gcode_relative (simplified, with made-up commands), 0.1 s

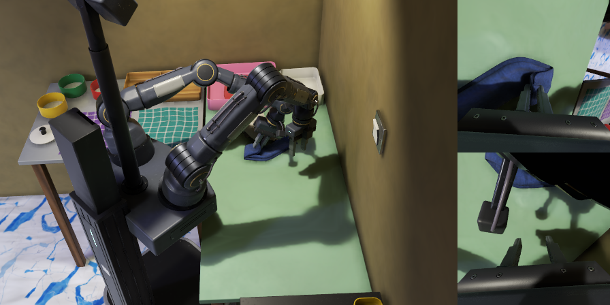R 502 -261 107, -10 1 -99, 99 -8 -10, 46. L 476 -85 36, -36 30 -88, -67 57 47, 12. Base. Camera -557 -1117 1368, 48 56 -68, 72 -69 -6

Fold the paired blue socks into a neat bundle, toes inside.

T2 G91 G1 X0.0 Y0.0 Z0.0 A0.0 B0.0 C0.0 S14.7
